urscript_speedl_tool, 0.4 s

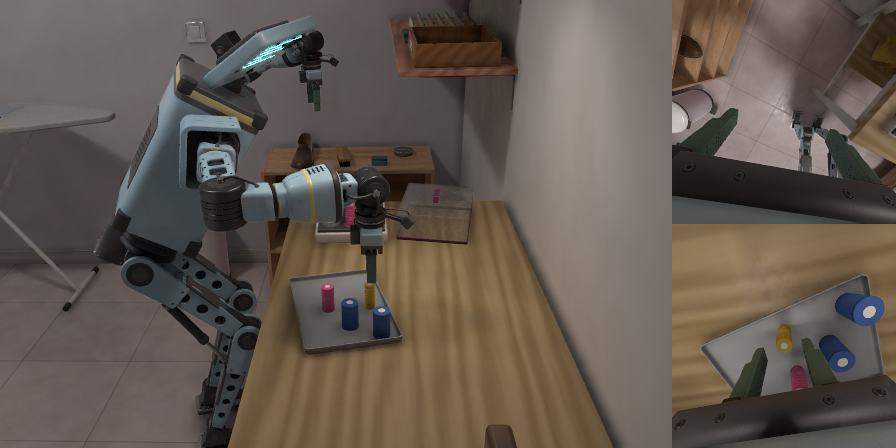R 56 730 1303, 0 100 0, -1 0 -100, 45. L -96 584 2244, 1 100 0, 22 0 -98, 110. Base. Camera 828, -1 42 91, 100 3 0

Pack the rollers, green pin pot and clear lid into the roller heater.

speedl(in_tool([-0.003, -0.001, 0.036, 0.00, 0.00, 0.00]), a=5) # right
rq_move(152) # right
speedl(in_tool([0.000, 0.000, 0.000, 0.00, 0.00, 0.00]), a=5) # left
rq_move(0) # left
set_base([0.000, 0.000, 0.000])
